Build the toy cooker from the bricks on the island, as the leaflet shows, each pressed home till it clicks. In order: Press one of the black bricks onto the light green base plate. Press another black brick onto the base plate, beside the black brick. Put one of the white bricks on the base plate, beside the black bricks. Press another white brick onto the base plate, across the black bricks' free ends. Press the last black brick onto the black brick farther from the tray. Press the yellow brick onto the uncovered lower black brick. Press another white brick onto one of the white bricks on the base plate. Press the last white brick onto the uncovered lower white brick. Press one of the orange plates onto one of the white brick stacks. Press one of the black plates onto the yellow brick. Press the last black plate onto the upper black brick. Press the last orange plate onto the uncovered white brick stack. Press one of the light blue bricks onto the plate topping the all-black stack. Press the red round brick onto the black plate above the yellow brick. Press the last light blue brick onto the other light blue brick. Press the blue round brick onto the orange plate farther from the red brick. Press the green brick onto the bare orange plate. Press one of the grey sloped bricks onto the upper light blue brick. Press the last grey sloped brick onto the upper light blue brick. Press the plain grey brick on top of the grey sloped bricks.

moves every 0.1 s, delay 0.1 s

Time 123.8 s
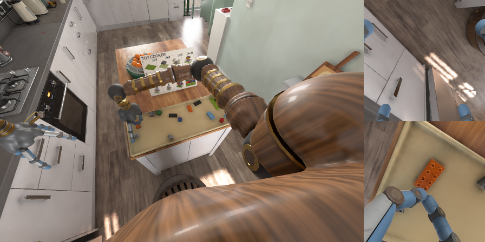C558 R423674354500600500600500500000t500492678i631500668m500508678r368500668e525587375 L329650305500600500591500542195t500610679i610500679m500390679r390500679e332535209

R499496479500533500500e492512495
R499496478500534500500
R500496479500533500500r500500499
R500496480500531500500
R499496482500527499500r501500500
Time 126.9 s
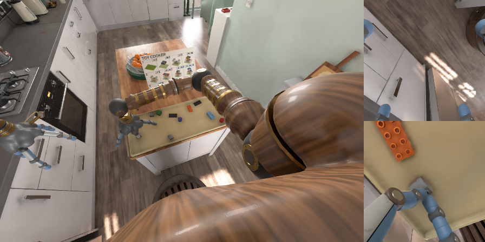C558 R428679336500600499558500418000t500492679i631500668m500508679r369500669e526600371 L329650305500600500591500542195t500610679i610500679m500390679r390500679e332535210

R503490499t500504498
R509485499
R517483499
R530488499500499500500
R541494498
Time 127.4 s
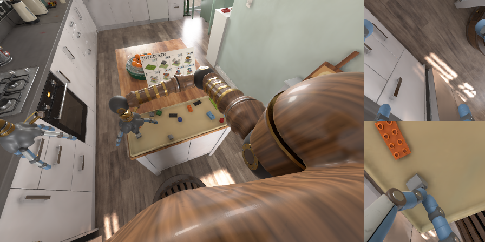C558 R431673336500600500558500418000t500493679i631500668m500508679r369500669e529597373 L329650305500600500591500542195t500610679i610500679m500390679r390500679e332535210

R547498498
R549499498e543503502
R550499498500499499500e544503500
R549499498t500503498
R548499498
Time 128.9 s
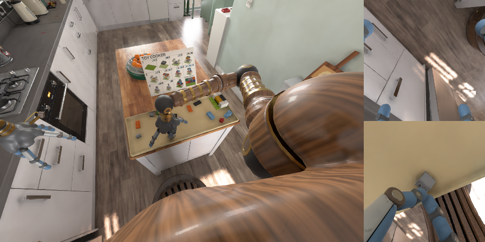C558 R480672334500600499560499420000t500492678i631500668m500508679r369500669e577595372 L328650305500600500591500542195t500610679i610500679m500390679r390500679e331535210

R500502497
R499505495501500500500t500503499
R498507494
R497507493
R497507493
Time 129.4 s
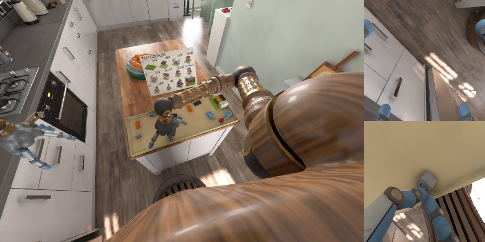C558 R479674332500600500560500420000t500492679i631500668m500508679r369500669e575597372 L328650305500600500591500542195t500610679i610500679m500390679r390500679e331535210

R498508493
R500509496
R501509499t500502498
R502507499
R502504500m500497498
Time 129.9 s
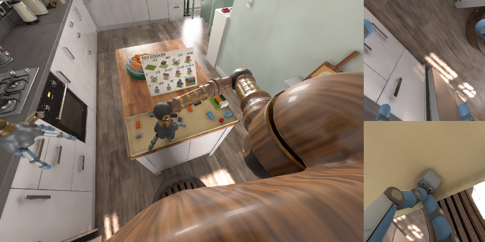C558 R478679330500600500560500420000t500492678i631500668m500508679r369500669e573600371 L328650305500600500591500542195t500610679i610500679m500390679r390500679e331535210

R504501504
R507500507m500497498
R510500510t500503499
R511500511m500496498
R511500511t500504499
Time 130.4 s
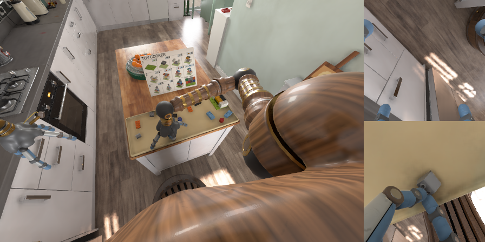C558 R481680334500600500560500420000t500491678i631500668m500508678r369500669e577599371 L328650305500600500591500542195t500610679i610500679m500390679r390500679e331535210

R509500509
R506500505m500495498
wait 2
Rt500505498m500494497
R501500500
R501495500
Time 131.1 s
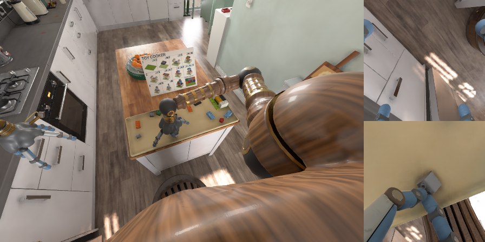C558 R483679337500600500560500420000t500492679i631500668m500508679r369500669e581597370 L328650305500600500591500542195t500610679i610500679m500390679r390500679e331535210

R501490501500501500500t500504498
R501485506500504500500m500494497
R500483514500507500500
R500489528500512500500e508499498
R500497539500517500500
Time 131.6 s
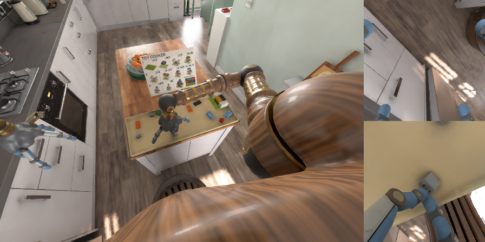C558 R483674340500600500555500417000t500493679i631500668m500508679r369500669e582594371 L328650305500600500591500542195t500610679i610500679m500390679r390500679e331535210

R500502545500520500500
R500502547501521500500
R500502546501520500500
R500502543501519500500
R501501536501516501500
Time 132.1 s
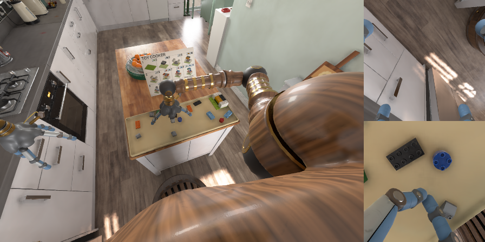C558 R482674364501600500522499402000t500493679i631500668m500508679r369500669e586595369 L328650305500600500591500542195t500610679i610500679m500390679r390500679e331535209

R501500529501513501500t500503498
R501500520501509500500m500495497
R501501512501506500500
R501500506
Rt500503498
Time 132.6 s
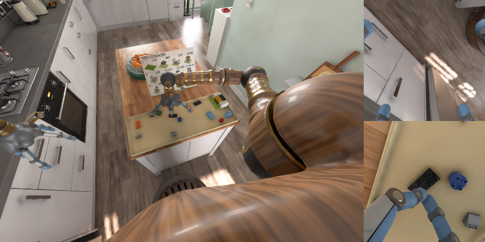C558 R482675378500600500500500400000t500492679i631500668m500508679r369500669e586595369 L328650305500600500591500542195t500610679i610500679m500390679r390500679e331535209

hold
hold
hold
R502504497t500503498m500496497
R502509495
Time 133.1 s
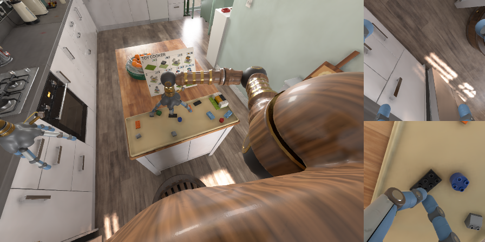C558 R482675379500600500500500400000t500492679i631500668m500508679r369500669e586595369 L328650305500600500591500542195t500610679i610500679m500390679r390500679e331535209

R502511494t500502498
R503510495
R502510497m500496498
R502510499
R502508499
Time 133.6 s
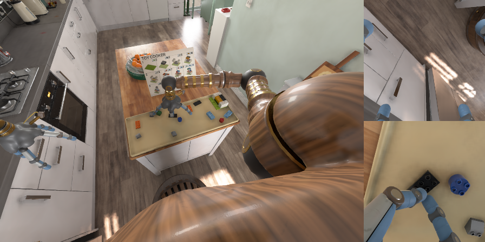C558 R483680377500600500500500400000t500492678i631500668m500508678r369500669e586598368 L328650305500600500591500542195t500610679i610500679m500390679r390500679e331535209

R501505499
R498502495
R495500490
R493499485
R492499483
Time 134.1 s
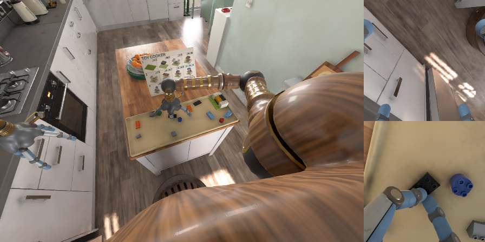C558 R481683375500600500499500400000t500492678i631500668m500508678r369500669e585600367 L328650305500600500591500542195t500610679i610500679m500390679r390500679e331535209

R491499482
R491499482
R493499485m500497498e491508500
R494500488t500502499e493508499
R497500492e495504500
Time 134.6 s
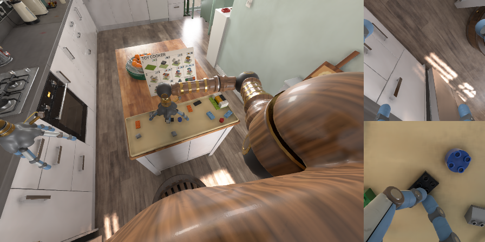C558 R477682366500600501499501400000t500492678i631500668m500508678r369500669e580602368 L328650305500600500591500542195t500610679i610500679m500390679r390500679e331535210

hold
hold
hold
R502494500t500501499i501500500m500498499r499500499
R503488501500501500500i502500499r498500498
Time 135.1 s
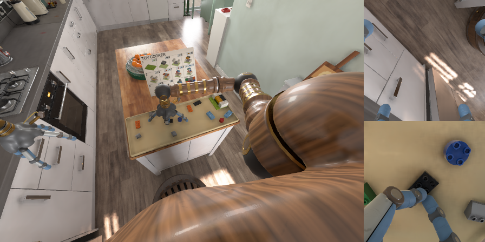C558 R475682364500600500500500400000t500492678i631500668m500508678r369500669e579603368 L328650305500600500591500542195t500610679i610500679m500390679r390500679e331535210

R509483506500504500500i503500498m500499499r496500497
R517483512499508500500t500501500i504500497r495500497
R527489522499514501500i504500497m500499500r495500497
R536496530500519500500i504500497r497500497
R541499532500521500500i504500498r498500498
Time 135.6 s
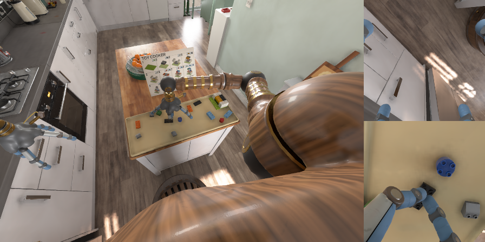C558 R484675372500600500483500401000t500491678i636500665m500509679r363500665e587600367 L328650305500600500591500542195t500610679i610500679m500390679r390500679e331535210

R542499533500522500500i503500498r498500498
R542499533500522500500m500498499r497500498
R541498533500522500500i501500499
R541498533501522499500t500502500
R541499533501521499500e519502487
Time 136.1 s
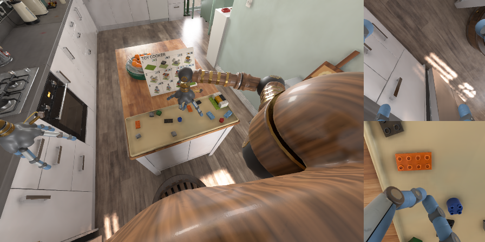C558 R506675390499600499444499417000t500491679i640500663m500509679r360500662e605600358 L328650305500600500591500542195t500610679i610500679m500390679r390500679e331535209

R540499532500521500500i501500499r499500500
R539499531500520500500m500497499
R534499526501517499500
R527499521501514499500r499500499
R519499515501510500500t500502499r497500497
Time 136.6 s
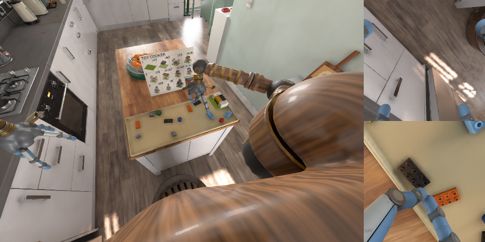C558 R526675406500600500418500442000t500492679i641500662m500509679r360500663e614600351 L328649305500600500591500542195t500610679i610500679m500390679r390500679e331535209

R512499509500506500500
R506499503500503499500
R502499500
hold
Rt500503499
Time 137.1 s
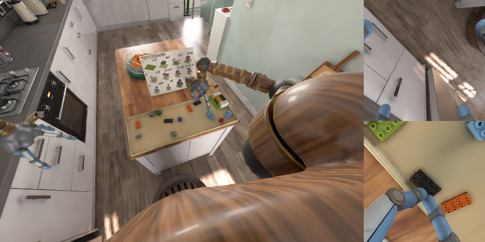C558 R530675410500600500414500449000t500492679i641500662m500509679r361500664e616600350 L328650305500600500591500542195t500610679i610500679m500390679r390500679e331535209

hold
hold
R500499499t500502499
R499500499
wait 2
R501499499
hold
R502501499
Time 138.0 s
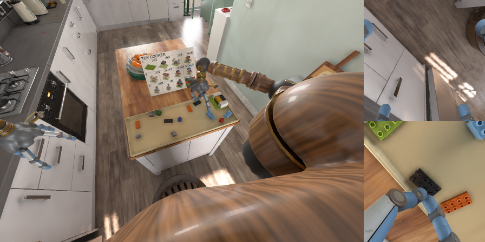C558 R530675410500600500414500449000t500492679i641500662m500509680r361500664e616600350 L328650305500600500591500542195t500610679i610500679m500390679r390500679e331535209

R504506499
R506510500500500501500
R507511500
R505510500
R502510500
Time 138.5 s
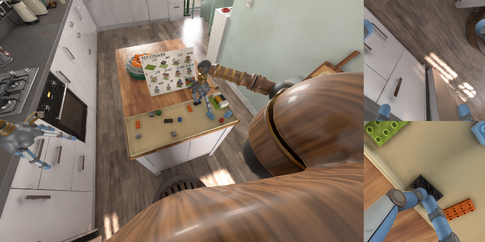C558 R532679410500600500414499449000t500492679i641500662m500509680r362500664e617601349 L328650305500600500591500542195t500610679i610500679m500390679r390500679e331535209

R501509499
R501506499
R501502496
R501501489m500497499
R501501483
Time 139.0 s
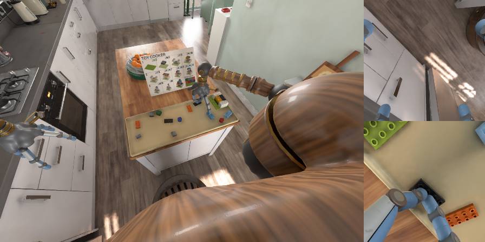C558 R533682409500600500414500449000t500493679i641500662m500508679r362500664e617603348 L328650305500600500591500542195t500610679i610500679m500390679r390500679e331535210

R501501480
R501501477
R501501474500500500500
R501501472
R501501472e506508489
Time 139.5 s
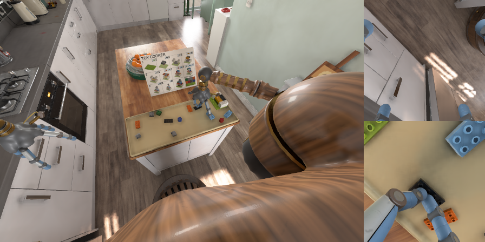C558 R533682398500600501414500449000t500492679i641500662m500508679r362500664e621605343 L328650305500600500591500542195t500610679i610500679m500390679r390500679e331535210

R500501472
R500501472
R501501474
R502501476
R501501478
